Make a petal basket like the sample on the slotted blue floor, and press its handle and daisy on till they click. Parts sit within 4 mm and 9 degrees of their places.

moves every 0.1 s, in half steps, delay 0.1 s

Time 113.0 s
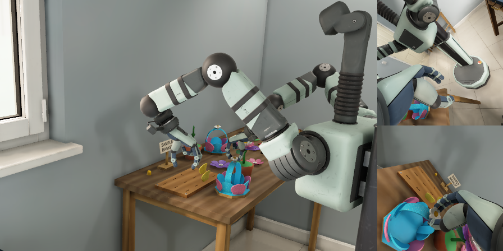C514 R554622629497600508418493557025t513519605i520555605m506557606r491536547e631537625 L504600543500600500400500509042t513488604i520433605m506433605r492466555e524524512

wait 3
R503502500t501509498i499496499m500496498
R503504500t500503500i500499500m500498500
Rt500499500i500501500m500501500
hold
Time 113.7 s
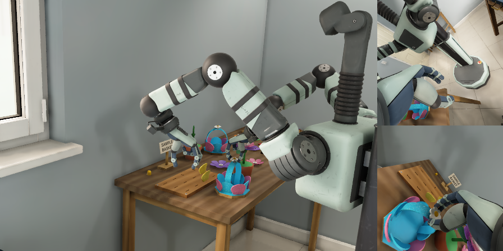C514 R554623629497600508418493557026t513518605i520556605m506557606r491536547e631537625 L504600543500600500400500509042t513488604i520433605m506433605r492466555e524524512

Rt500499500i500501500m500501500
Ri500501500m500501500
Rt500497500i500503500m500503500
R503496497t500494500i500508500m500508500r500499502
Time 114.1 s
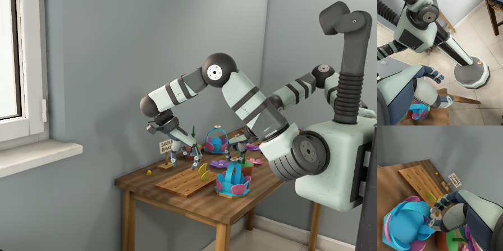C514 R554624629497600508418493557029t513516605i520557605m506559606r491536547e631537625 L504600543500600500400500509042t513488604i520433605m506433605r492466555e524524512

R503484497t500494500i500509500m500508500r500499504
R504474499t500497500r500499504
R516474493496500499500r500499505
R527480485490500496500t500501500r500499504
